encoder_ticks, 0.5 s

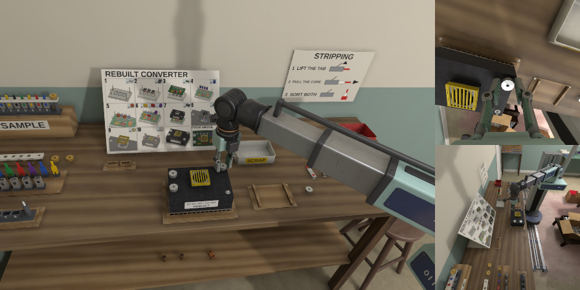R joints 44 92 127 127 0 -92 -152, 563 -494 108, -1 0 -100, -95 -31 1, 29. Torso joints 660. Base. Camera 742 155 753, -18 -74 -64, -98 15 9
2547,3095,127,127,2045,996,316,29,660,0,0,2048

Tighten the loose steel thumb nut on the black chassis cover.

2547,3095,127,127,2044,997,199,0,660,0,0,2048
